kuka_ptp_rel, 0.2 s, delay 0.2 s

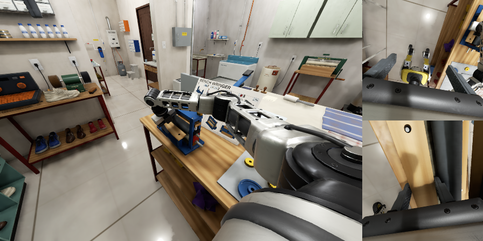R joints 76 40 -80 72 61 -100 32, 537 -347 98, -1 -37 -93, -4 -93 37, 50. L joints 151 -5 -127 43 -22 113 -139, 403 16 531, 0 0 -100, 0 -100 0, 110. Torso joints 465. Base. Head -40 34. Camera 108 -57 496, 63 -53 -56, -64 -77 0

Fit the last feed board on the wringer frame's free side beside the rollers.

R: PTP_REL {A1 -0.52, A2 0.26, A3 0.44, A4 -0.60, A5 0.60, A6 0.89, A7 -0.75}
R: GRIP(43.0)
